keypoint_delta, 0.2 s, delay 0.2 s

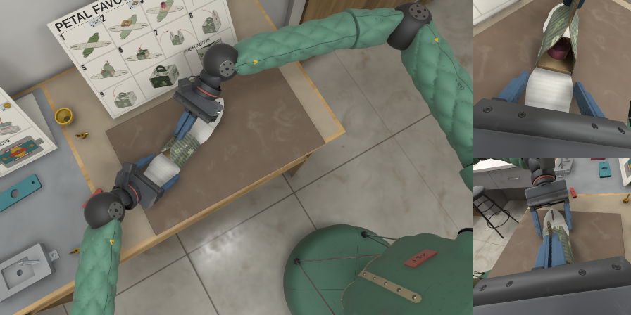R -141 876 275, -53 50 -69, -79 1 61, 2. L -197 960 202, 47 63 61, 79 0 -61, 80. Camera 1781, 0 97 24, 100 0 0

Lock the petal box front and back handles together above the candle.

R501508500503500497496500503 L500501500492502505507502493
